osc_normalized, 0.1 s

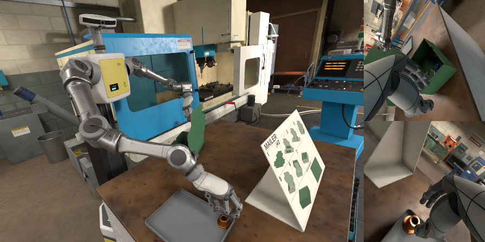R 823 -461 917, 17 -3 -99, 97 -18 17, 46, tips 13 20 134, 26 82 135, 7 82 135, -11 44 72. L 541 168 991, 37 -1 -93, 5 100 1, 30, tips 15 -27 134, 25 -74 135, 6 -74 135, -11 -75 132. Base. Camera 867 -887 1404, -33 87 -36, 94 32 -9

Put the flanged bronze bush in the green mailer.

[-0.003, -0.004, -0.053, 0.000, 0.000, 0.000, 0.12, 0.000, 0.000, 0.000, 0.000, 0.000, 0.000, 0.000, 0.000, 0.000, 0.000, 0.000, 0.000, 0.000, 0.000, 0.000, 0.000, 0.000, 0.000, 0.41, 0.000, 0.000, 0.000, 0.000, 0.000, 0.000, 0.000, 0.000, 0.000, 0.000, 0.000, 0.000, 0.000, 0.000, 0.000]
